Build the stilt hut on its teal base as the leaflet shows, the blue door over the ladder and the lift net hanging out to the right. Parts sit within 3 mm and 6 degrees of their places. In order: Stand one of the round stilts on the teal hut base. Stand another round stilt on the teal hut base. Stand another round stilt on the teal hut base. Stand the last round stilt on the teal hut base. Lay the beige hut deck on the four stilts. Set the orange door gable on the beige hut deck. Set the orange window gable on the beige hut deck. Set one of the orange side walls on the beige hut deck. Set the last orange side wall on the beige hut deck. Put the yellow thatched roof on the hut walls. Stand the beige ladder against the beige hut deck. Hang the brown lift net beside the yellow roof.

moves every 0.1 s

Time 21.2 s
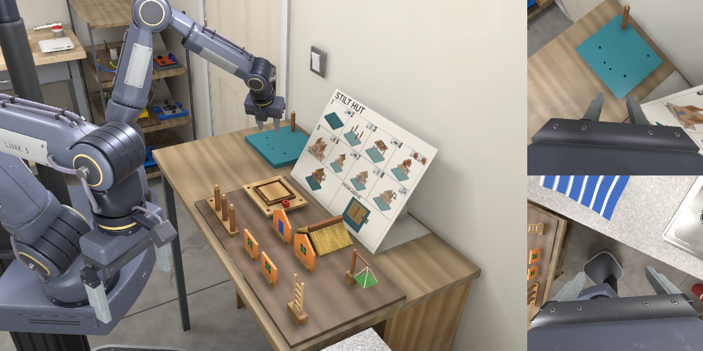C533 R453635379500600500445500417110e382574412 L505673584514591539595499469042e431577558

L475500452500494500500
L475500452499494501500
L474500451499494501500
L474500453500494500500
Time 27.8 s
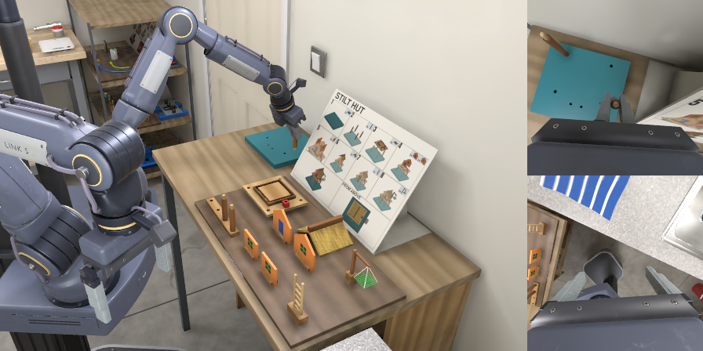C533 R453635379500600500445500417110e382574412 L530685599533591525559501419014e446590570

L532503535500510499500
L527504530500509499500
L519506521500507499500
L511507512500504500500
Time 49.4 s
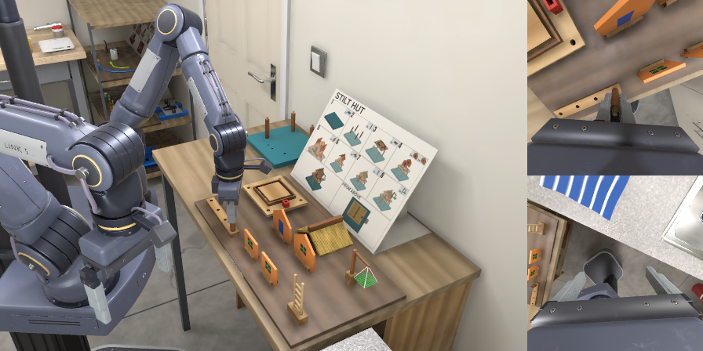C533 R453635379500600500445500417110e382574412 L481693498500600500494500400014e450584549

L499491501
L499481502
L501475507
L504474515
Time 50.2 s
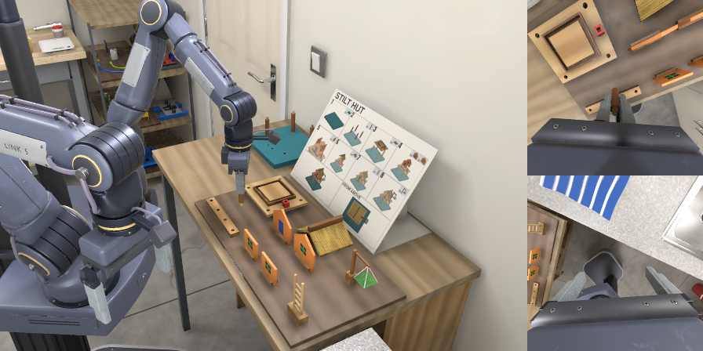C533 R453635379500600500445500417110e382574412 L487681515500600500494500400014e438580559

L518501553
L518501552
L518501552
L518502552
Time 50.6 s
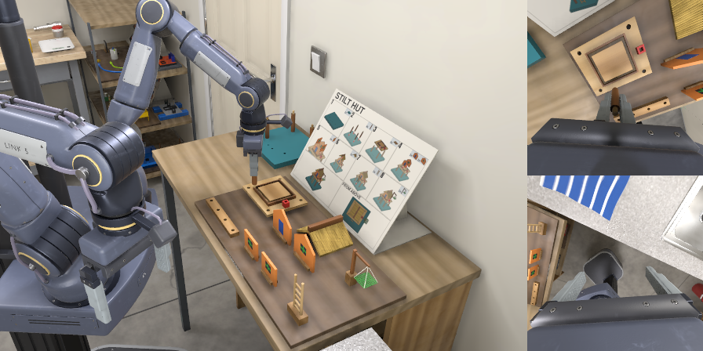C533 R453635379500600500445500417110e382574412 L496681538500600500494500400014e435581564

L518502553
L518501553
L518501554
L517502552500499499500e508511515
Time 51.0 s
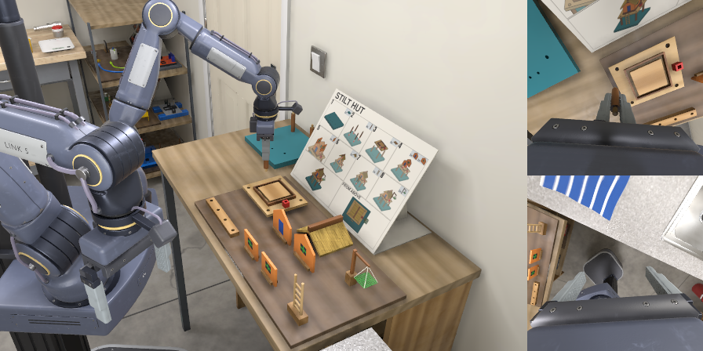C533 R453635379500600500445500417110e382574412 L504682560500600500494500400014e437584569

L518501553e510514516
L518501553
L518502552
L517503550
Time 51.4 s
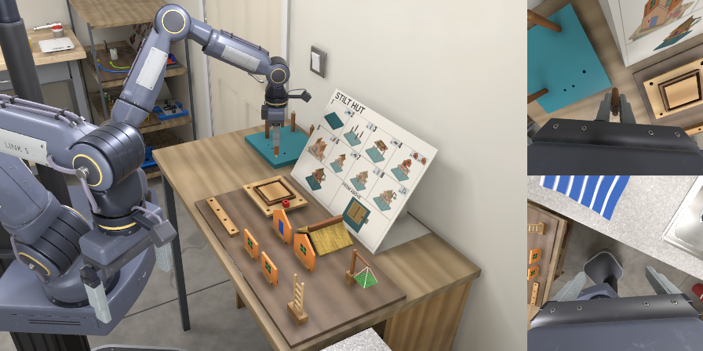C533 R453635379500600500445500417110e382574412 L512683583500600500495500400014e442591575

L515506546
L513509539
L508512525
L504512513
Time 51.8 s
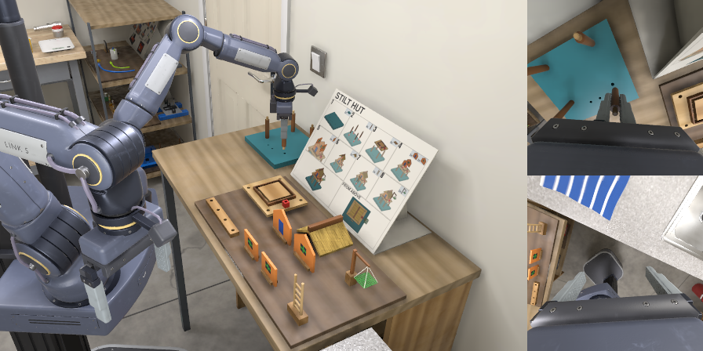C533 R453635379500600500445500417110e382574412 L518687599500600500495500400014e448599581

L501507504
hold
L499499500
hold
hold
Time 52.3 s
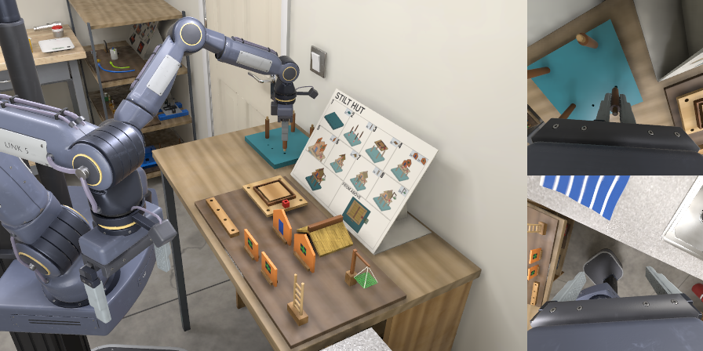C533 R453635379500600500445500417110e382574412 L519689600501600500495500400014e449600581

hold
L499499499
L499499498
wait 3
L499502500
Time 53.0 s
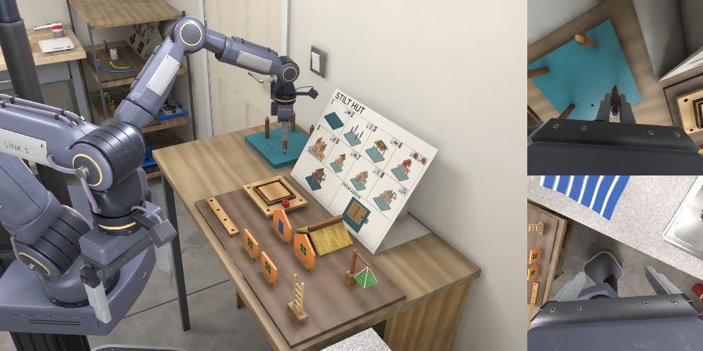C533 R453635379500600500445500417110e382574412 L519689600501600500495500400014e449600581

L499505500
L499506500
L499505500
L499505500
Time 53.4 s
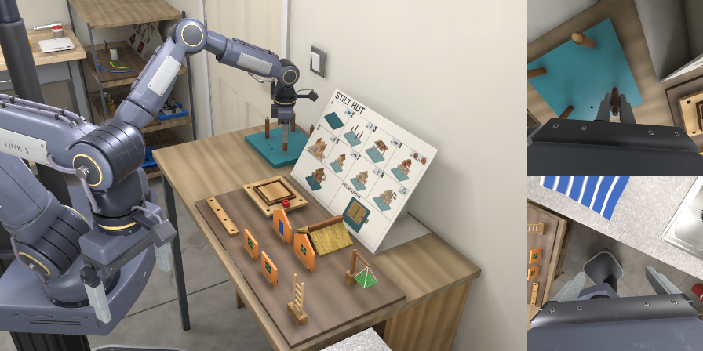C533 R453635379500600500445500417110e382574412 L519691600501600500495500400014e450600581

L499506500
L499505500
L499504500
hold
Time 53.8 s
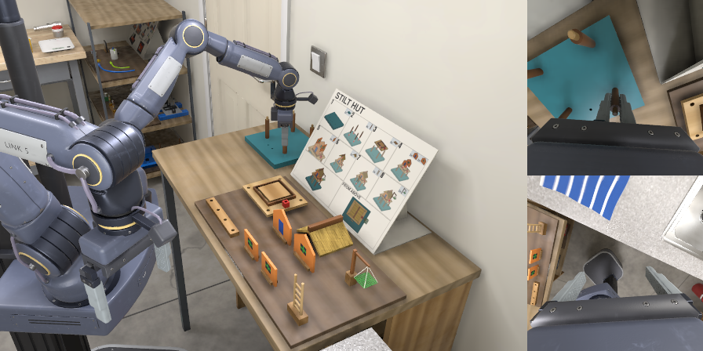C533 R453635379500600500445500417110e382574412 L519694600501600500495500400014e450601582

hold
L499500500500500500520
hold
hold
hold
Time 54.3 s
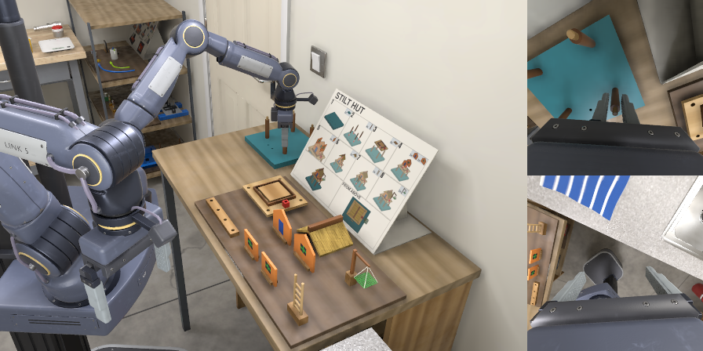C533 R453635379500600500445500417110e382574412 L519694600500600500495500400029e450602582

hold
hold
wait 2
L499488499
L499477500500500500540
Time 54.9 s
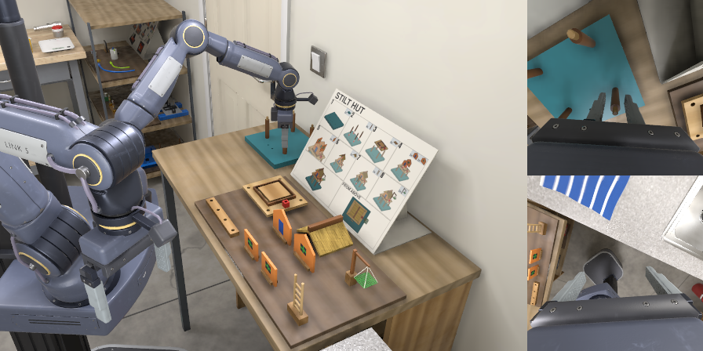C533 R453635379500600500445500417110e382574412 L519693600500600500495500400034e450601582

L499468500500500500540
L498464498500501500540
L492466488500504500540
L484473476500508500540
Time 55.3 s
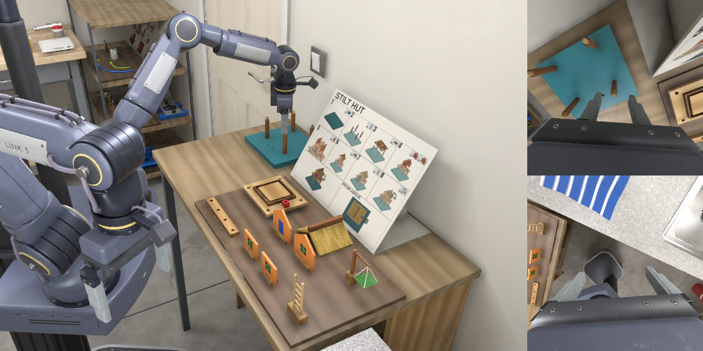C533 R453635379500600500445500417110e382574412 L518679598501600500493500400055e446595579

L478489464500512500540
L475503457500516500540
L476510454500518500500
L478512454500518500500e487490495
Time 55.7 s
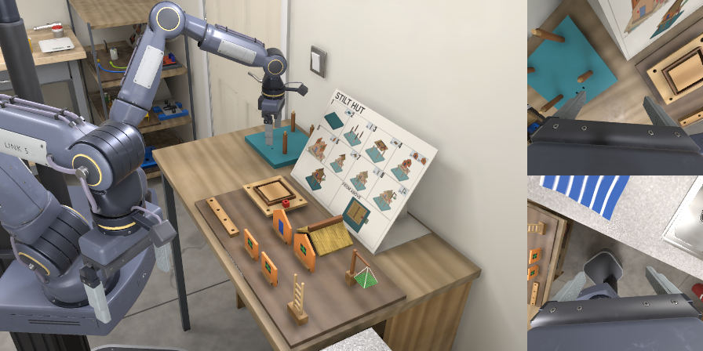C533 R453635379500600500445500417110e382574412 L508678581501600501471501404110e437587574

L482512454500519501500
L486512457500519501500
L491512459499519500500
L494513461499519500500
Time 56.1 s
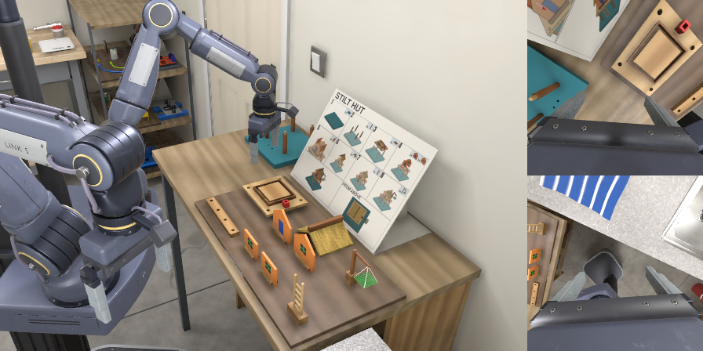C533 R453635379500600500445500417110e382574412 L502685561500600500443501418110e436586572

L498513463500519500500
L502512465500518500500
L506512467500519500500
L509512470500519500500
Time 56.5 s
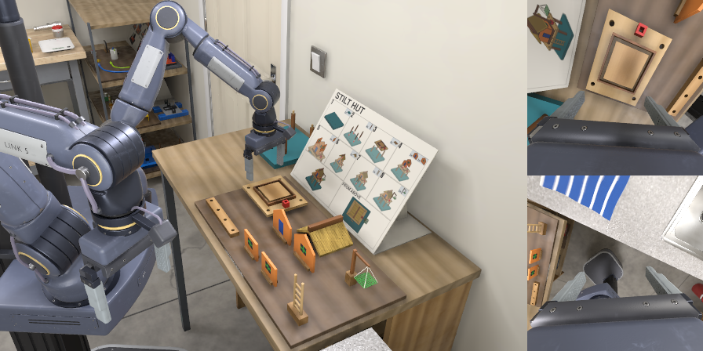C533 R453635379500600500445500417110e382574412 L503690547500600501424501435110e442588571

L511511474499516500500
L511510478499514500500
L509507485500511500500
L507504490500507500500
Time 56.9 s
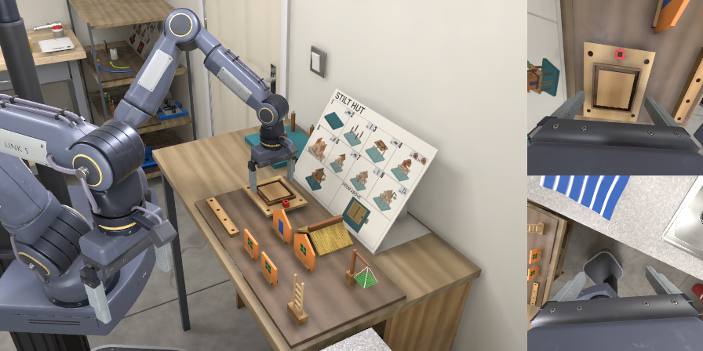C533 R453635379500600500445500417110e382574412 L508694538500600500412500452110e450592569

L503501496500503500500
hold
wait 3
L499500501
hold
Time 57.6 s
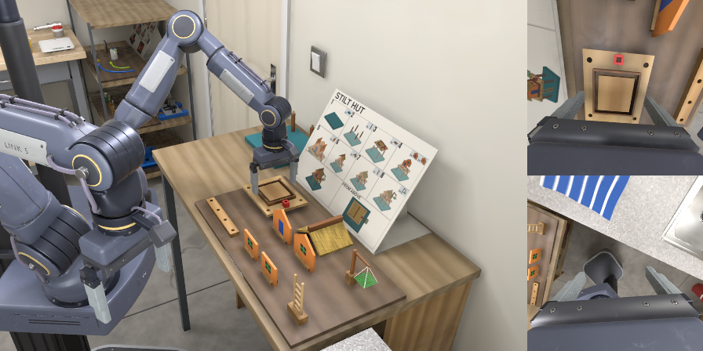C533 R453635379500600500445500417110e382574412 L509695537500600500411500455110e452593569

hold
hold
L499505501
L499510500500500499500
L499512500
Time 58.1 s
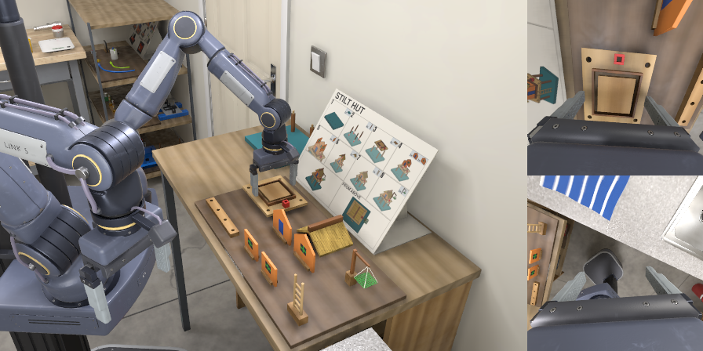C533 R453635379500600500445500417110e382574412 L509697537500600500411500455110e453594569

L499509500
L499505500
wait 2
L499499501500500500460
L499499501500500500460
L499500500500500500460
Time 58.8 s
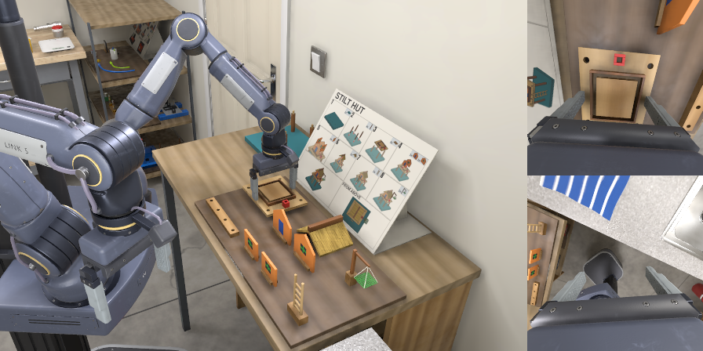C533 R453635379500600500445500417110e382574412 L509700537500600500411501455110e454595569

hold
hold
L499499500500500500460
L499499500500500500490
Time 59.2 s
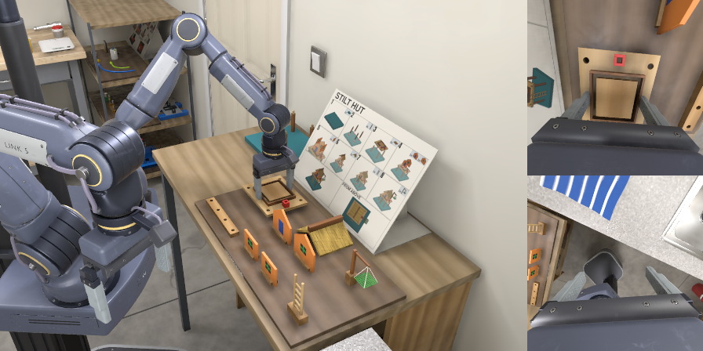C533 R453635379500600500445500417110e382574412 L509700537500600500411500455088e454595569

L499499500500500500490
L499499500500500500490
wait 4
L499490501
L498480501
L496468505
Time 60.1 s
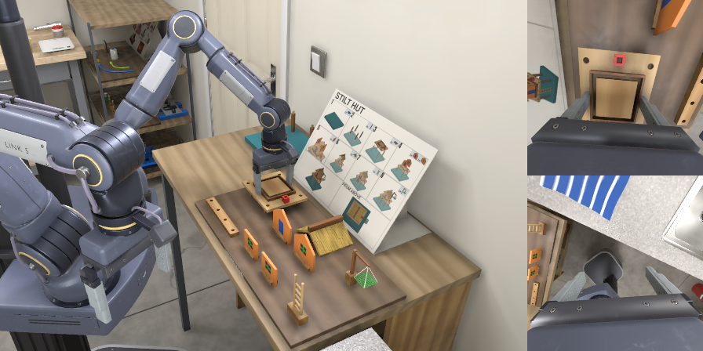C533 R453635379500600500445500417110e382574412 L508695537500600500411500455088e452593569

L494461511
L489467526
L484478540
L485485549
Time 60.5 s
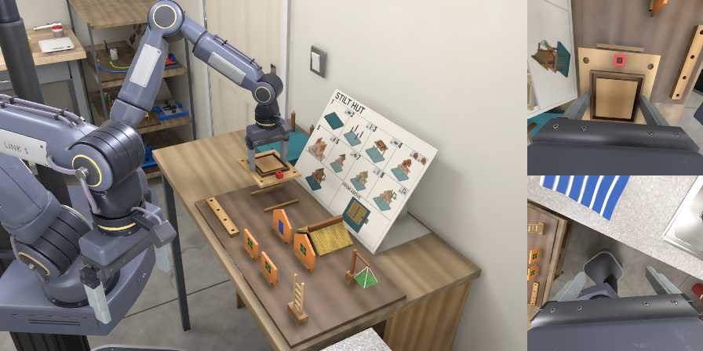C533 R453635379500600500445500417110e382574412 L504682550501600500411501455088e440587571

L490487551
L497487553e484500510
L502488552e491503511
L506489553
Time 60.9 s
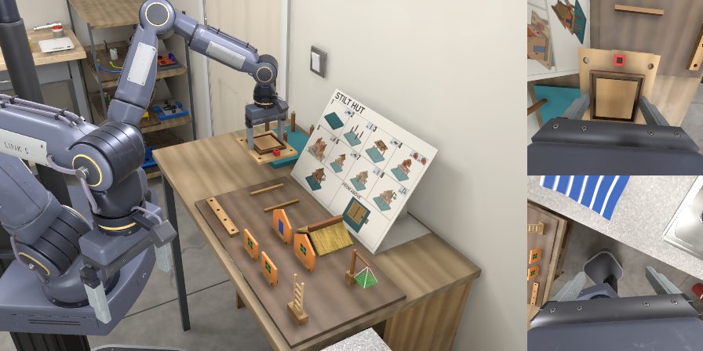C533 R453635379500600500445500417110e382574412 L504677575500600500411500455088e432586576

L510489552
L513490550
L516490549
L518491549501499500500
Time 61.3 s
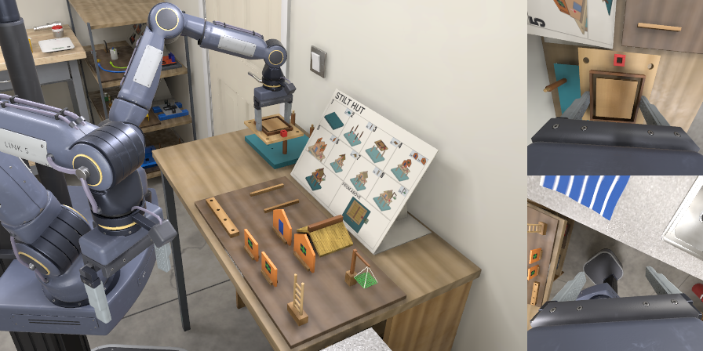C533 R453635379500600500445500417110e382574412 L510673594500600500411500455088e436590580

L520491549
L522491547
L523493545
L519503538
